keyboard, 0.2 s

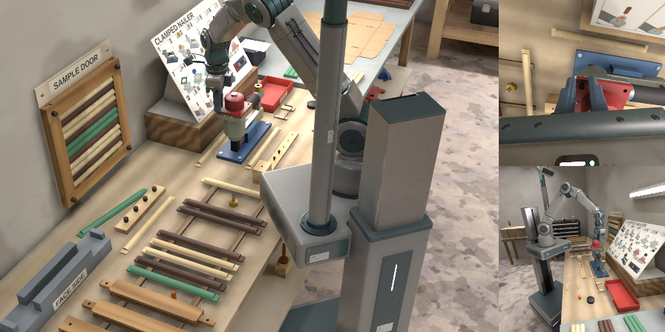R -100 988 1655, 0 100 0, 17 0 99, 17. Base. Camera 1179, 0 59 81, 100 1 0

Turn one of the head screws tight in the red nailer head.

> s2 q22 z5
